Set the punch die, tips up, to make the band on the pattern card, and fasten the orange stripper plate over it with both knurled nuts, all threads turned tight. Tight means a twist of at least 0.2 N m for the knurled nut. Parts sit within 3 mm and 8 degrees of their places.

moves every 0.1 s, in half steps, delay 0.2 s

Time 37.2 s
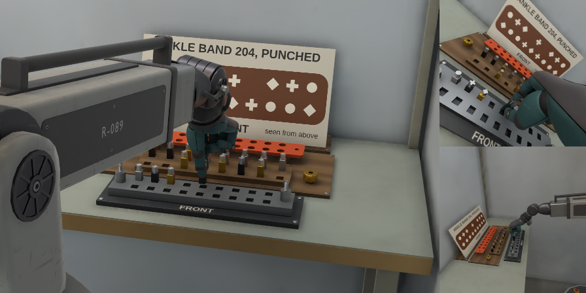C524 R497639533500600503522497597000t515541622i516563622m507533574r492528564l483531557e485586480

R502502499502500499500
R503506497507500498500
R503508495507500498500
R503510497504500499500
R502510499
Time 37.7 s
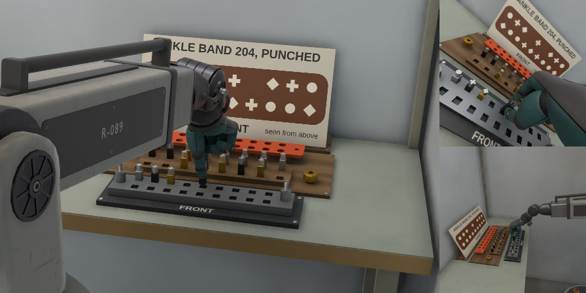C524 R497640533501600506522494597000t515541622i516563622m507532571r492528564l483531557e485587479

R502510500
R502508500
R502508500
R502508500
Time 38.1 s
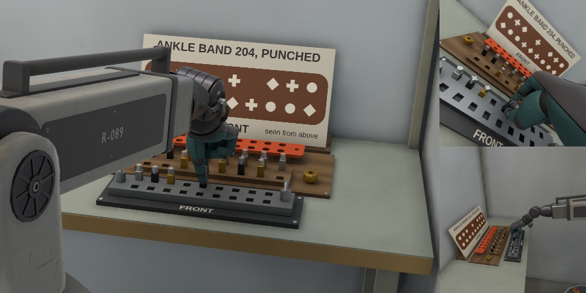C524 R497642533502600507522492597000t515541622i516563622m507532571r492528564l483531557e485590478

R502510500
R502508499
R502504499
hold
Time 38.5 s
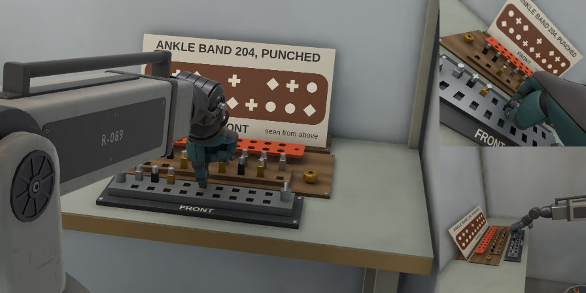C524 R497644533502600507522492597000t515541622i516563622m507532571r492528564l483531557e485591478

hold
R502500500t502508497i501494499
Rt500502499i500498500r500500499
Rt500499500i500501500r500500501
